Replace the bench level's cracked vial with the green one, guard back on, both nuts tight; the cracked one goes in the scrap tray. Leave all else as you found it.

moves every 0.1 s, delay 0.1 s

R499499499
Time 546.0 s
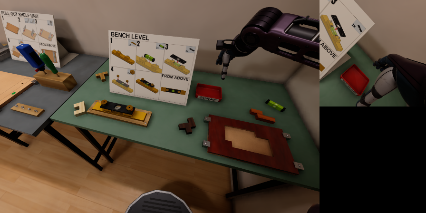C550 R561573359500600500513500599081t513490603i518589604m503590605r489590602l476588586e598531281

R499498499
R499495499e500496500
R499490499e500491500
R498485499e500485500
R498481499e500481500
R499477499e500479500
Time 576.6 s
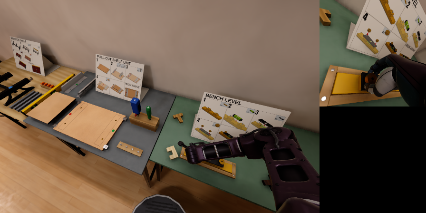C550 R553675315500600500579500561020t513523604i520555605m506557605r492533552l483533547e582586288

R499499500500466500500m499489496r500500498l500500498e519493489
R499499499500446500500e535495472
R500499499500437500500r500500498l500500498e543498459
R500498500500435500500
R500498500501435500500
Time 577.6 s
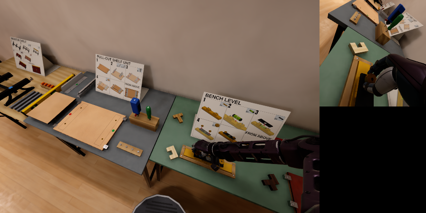C550 R553675315501600500420500560019t516523604i520553605m505555605r492534548l482534544e600577276

R499499501500435500500
R499499501500436500500
R498499501499435500500t496520493r500501499
R498499501499435500500
R497499501499435499500
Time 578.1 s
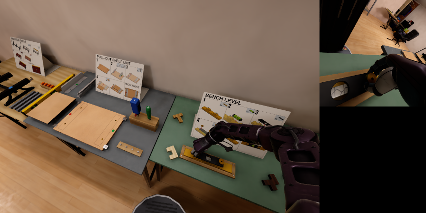C550 R553675315500600500416500446019t515524604i521554605m505556605r491535547l482535543e585583288

R497499501500435499500
R497499500500435499500
R497499500500435500500t496519493i498492498m500490496r500501500
R497499500499435499500
R497499500499435499500
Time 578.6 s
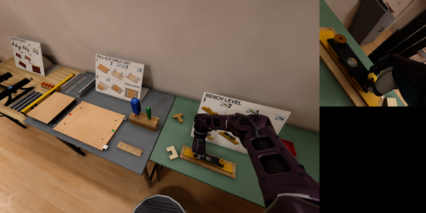C550 R554675315500600501500501400019t514524604i520554605m505556605r492536547l482535543e569583296

R497499499500434499500
R497499499500434500500
R497499498499435500500e496490505
R497499498499446500500t498511497i500496499m500494498
R498499498500470500500t500501500i500499500m500499500
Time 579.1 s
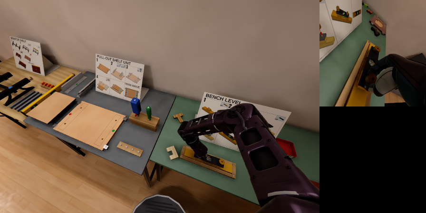C550 R554675315500600500592500462019t512524604i520554605m505557605r492536547l482535543e562577301

Rt500498500i500502500m500502500
R498499498500498500500t500498500i500503500m500503500
hold
Rm500501500
R499499499500511500500t500496500i499505500m500503500r500499502l500500501
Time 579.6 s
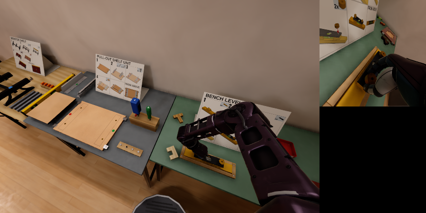C550 R553675315500600500596500471025t513521604i520557605m505560606r492536547l482535543e562577302

R499500499500534500500l500499502
R499500499500554500500t500496500r500498506l500498505
R499500499500563500500i500501500r500499503l500499503
R499499499500564500500
R499499499500564500500r500500502l501500501
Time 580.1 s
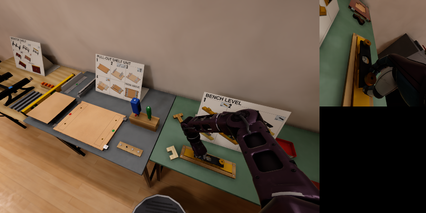C550 R553675315500600500541500409033t513517604i520562605m505562606r492534552l481533547e566583298

R499499499500563500500
R499500499500564500500
R500500499501564500500r500500502l500500501
R500500500501563500500l500500501
R499499499501563500500l500500501
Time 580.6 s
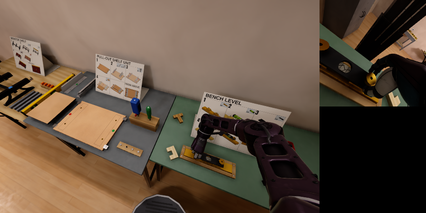C550 R553675315501600500437501423033t513517604i520562605m505562606r492534554l482533548e580586289

R499499499501564501500l500500501
R499499498501564501500l500500501
R499499499501564500500l500500501
R498499499501563500500r500499501e528485477
R496499499501563501500
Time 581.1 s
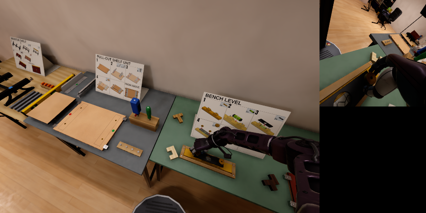C550 R553675315502600500401502512033t513517604i520562605m505562606r492534555l482533549e596583277

R495498499501564502500e503474512
R496497500502564502500e497485512
R500499499501564500500e500507496
R500501496500563499500t501502500e501527482
R500501495499563499500
